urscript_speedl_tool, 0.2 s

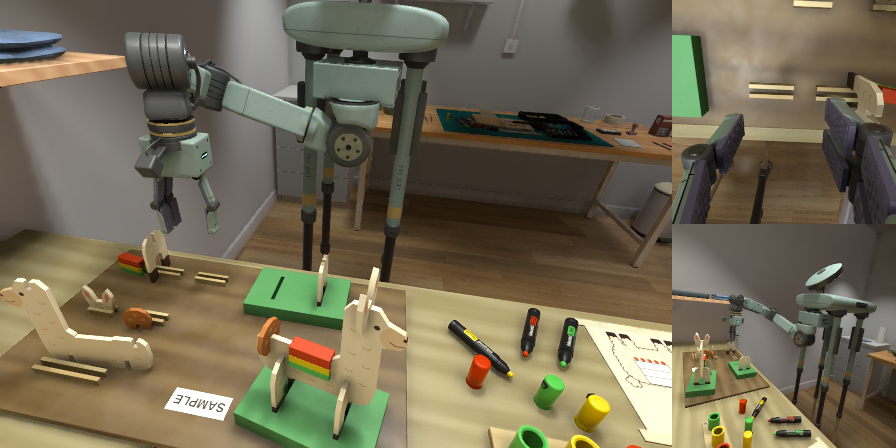R -230 306 500, 1 100 0, -99 1 13, 62. Base. Camera 1251, 3 51 86, 100 -5 0

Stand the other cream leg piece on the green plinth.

speedl(in_tool([-0.020, 0.226, 0.010, 0.00, -0.01, -0.04]), a=5)
rq_move(123)
set_base([0.000, 0.000, 0.00])
